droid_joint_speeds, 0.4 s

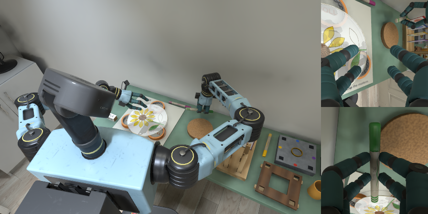R joints 82 50 -92 79 -88 73 24, 560 -269 100, 7 15 -99, -99 -7 -8, 10, tips 19 -13 131, 19 14 131, -19 13 131, -19 -13 131. L joints 79 52 -91 109 -77 36 -54, 493 33 177, 21 -74 -64, -25 -67 70, 45, tips 18 30 131, 19 -31 131, -19 -29 131, -19 29 131. Torso joints 709. Base. Camera -179 -281 923, 65 21 -73, 20 -97 -10

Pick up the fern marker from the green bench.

[-0.09, -0.07, 0.18, 0.15, 0.14, -0.23, -0.83, 1.00, 0.000, 0.000, 0.000, 0.000, 0.000, 0.000, 0.000, 0.000, 0.000, 0.000, 0.000, 0.000, 0.02, -0.02, -0.03, 0.01, -0.07, -0.02, 0.08, 0.60, 0.000, 0.000, 0.000, 0.000, 0.000, 0.000, 0.000, 0.000, 0.000, 0.000, 0.000, 0.000, 0.000, 0.000, 0.000, 0.000]
